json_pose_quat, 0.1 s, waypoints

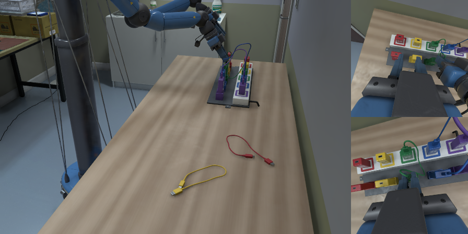R 602 158 982, 58 0 -81, -2 -100 -1, 12. L 562 299 1063, 68 -2 -73, -1 -100 1, 34. Base. Camera 725 -1372 1478, -21 85 -48, 97 24 0
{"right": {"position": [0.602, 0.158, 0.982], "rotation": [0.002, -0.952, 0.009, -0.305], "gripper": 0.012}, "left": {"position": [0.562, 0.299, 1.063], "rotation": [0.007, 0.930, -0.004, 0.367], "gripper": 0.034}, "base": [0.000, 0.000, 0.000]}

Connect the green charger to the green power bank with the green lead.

{"right": {"position": [0.602, 0.158, 0.972], "rotation": [0.002, -0.952, 0.008, -0.306], "gripper": 0.000}, "left": {"rotation": [0.007, 0.931, -0.003, 0.365]}}
